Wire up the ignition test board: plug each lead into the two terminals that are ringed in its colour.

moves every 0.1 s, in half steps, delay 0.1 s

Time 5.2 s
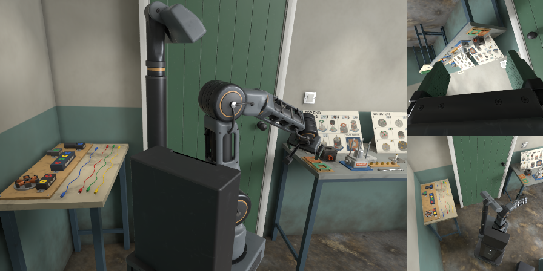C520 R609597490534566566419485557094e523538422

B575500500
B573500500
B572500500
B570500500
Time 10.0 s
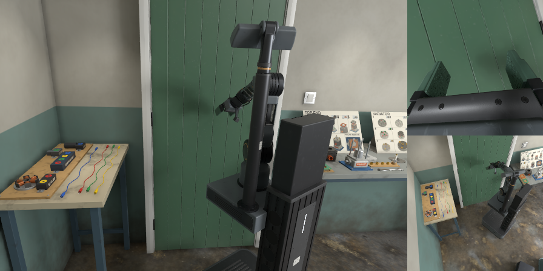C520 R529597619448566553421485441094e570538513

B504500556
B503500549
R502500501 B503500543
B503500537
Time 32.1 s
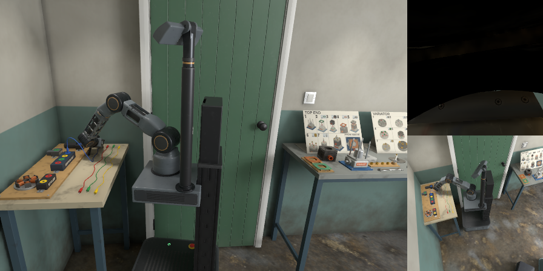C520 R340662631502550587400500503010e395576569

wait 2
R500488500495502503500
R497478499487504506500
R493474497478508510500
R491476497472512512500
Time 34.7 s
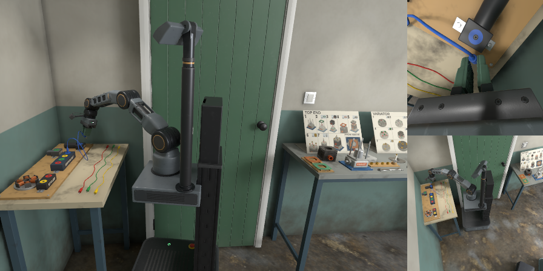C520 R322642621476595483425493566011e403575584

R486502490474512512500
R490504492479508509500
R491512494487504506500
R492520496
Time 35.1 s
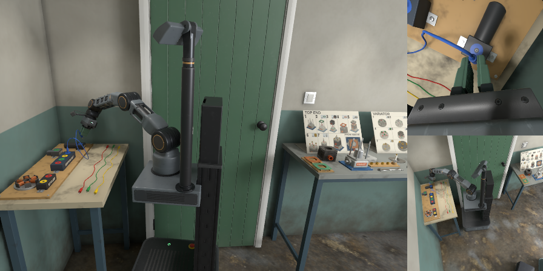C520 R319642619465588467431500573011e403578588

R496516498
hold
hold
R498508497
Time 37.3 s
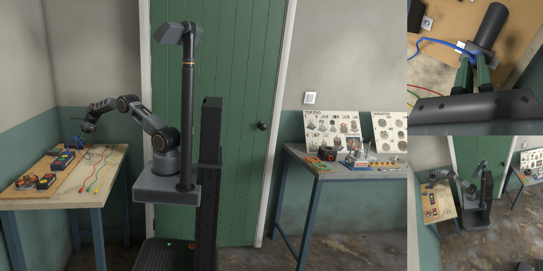C520 R317649617464587466432500573011e401581588

R500506500
R500506500
R500506500
R500506500
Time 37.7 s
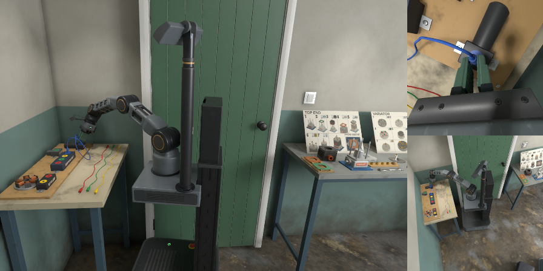C520 R316650617464587466432500573011e401582588

R500508500
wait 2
R500500500
R500494500
R500492500
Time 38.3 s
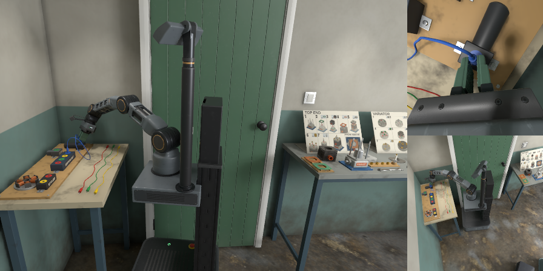C520 R316650617464587466432500573011e401582588

R501494497
R499500498
R500504500
R500506500
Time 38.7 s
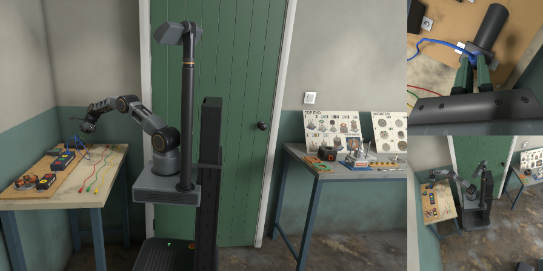C520 R316649617464587466432500573011e401582588

R500506500
R500506500
R500506500
R500508500
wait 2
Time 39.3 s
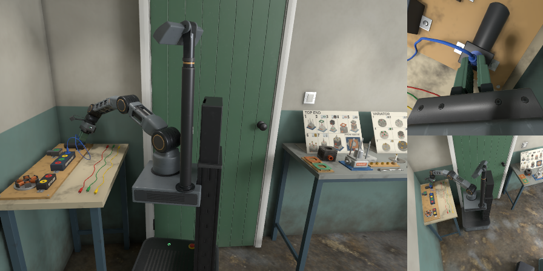C520 R316650617464587466432500573011e401582588

R500500500
R500496500
R495494496
R493494493
R494498494
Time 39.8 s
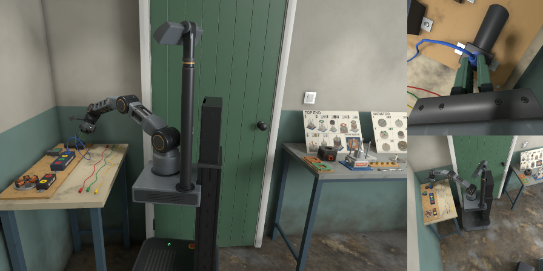C520 R315649616465587466432500573011e401582588

hold
hold
R499502498
R496504498
R496506498
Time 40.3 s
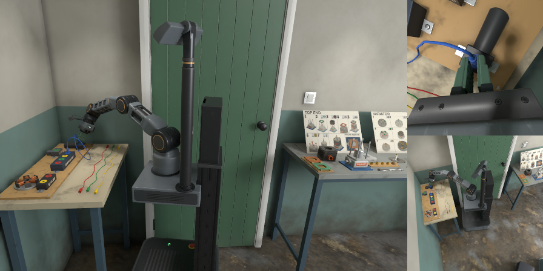C520 R315649616464587466432500573011e401582587

R500506500
R502506499
R501504502
R501504502
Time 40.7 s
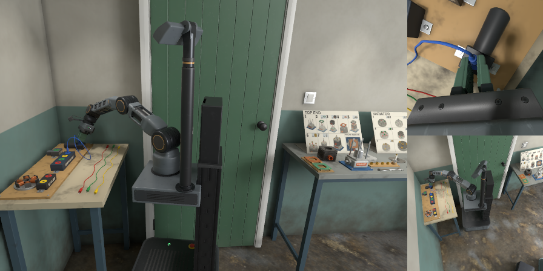C520 R315650616464587466432500573011e400583587

R502504503
R505504504
R507506507
R508506509
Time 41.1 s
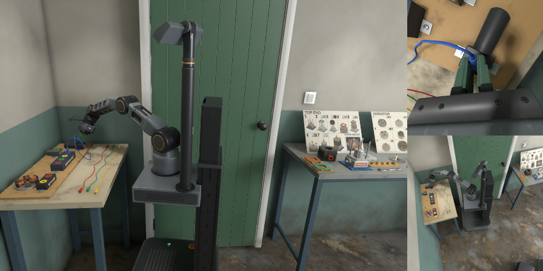C520 R315650616464587466432500573011e401583588

R508506509
R507506507
R507504507501500497500
hold
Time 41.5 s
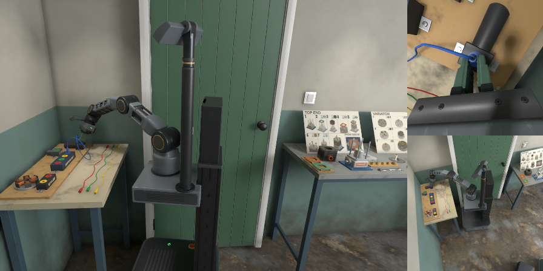C520 R316650617464587466432500573011e401583588

hold
R502504499
hold
hold
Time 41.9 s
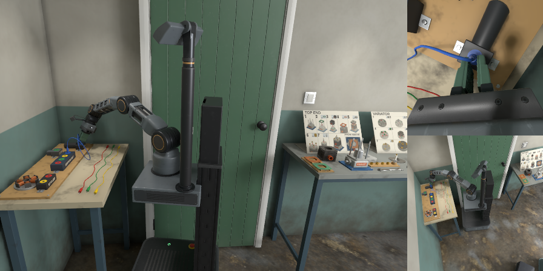C520 R317650618464587466432501573011e401582588

R500512500
R500520500
R500526500
R500530500
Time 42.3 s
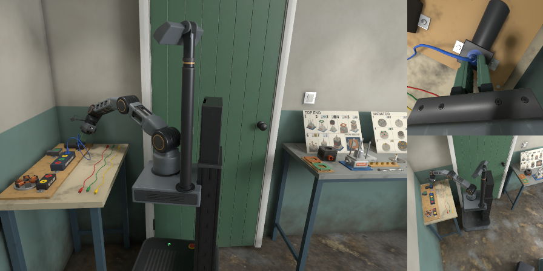C520 R317651618464587466432500573011e401583589

R500534500
R500532500
R499526498
R499520498
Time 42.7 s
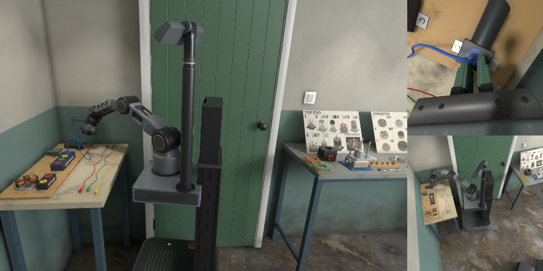C520 R317652618463586465432500573011e401584589

R499514498
R499508498
R499506498
R498504497
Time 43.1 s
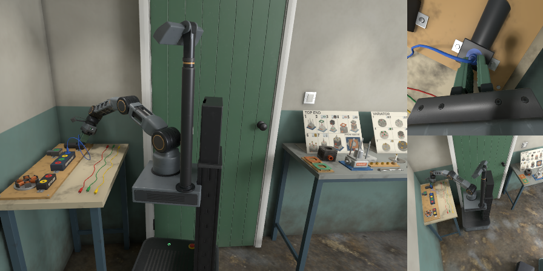C520 R317652618464587465432501573011e401583589

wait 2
R498502497500500500510
R499500498500500500505
R499498498
R499498498502500499495
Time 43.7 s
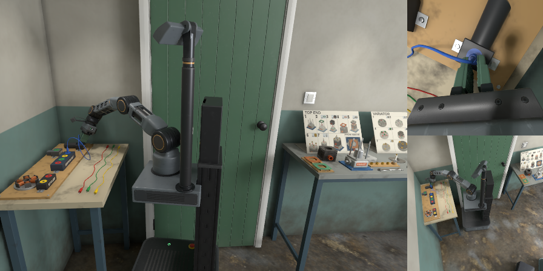C520 R317652618464587466432501573011e401583589

R498496497500500500495
R499498498500500500488
hold
hold
hold
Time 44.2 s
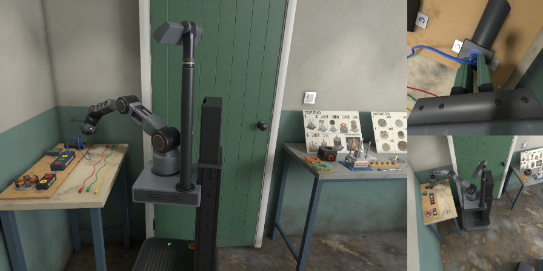C520 R317652618465587466432500573011e401583588

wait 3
R498506497
R498514497
R497522495
R495528496
R495532496
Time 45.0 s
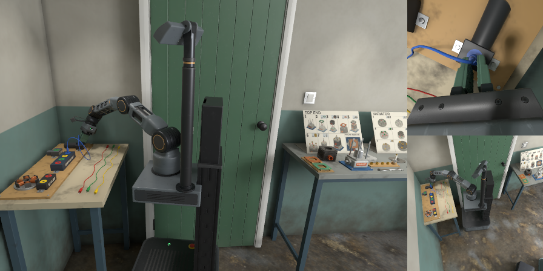C520 R317652618463587466432500573011e401583589

hold
R498528497501500494500
R499520498
R499512498
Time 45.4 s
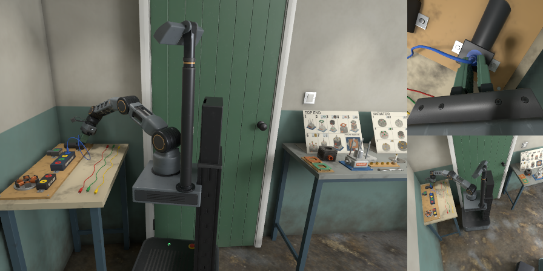C520 R317652618463586465432500573011e401584589

R500506500
R500504500
hold
hold
R500502500502500499510
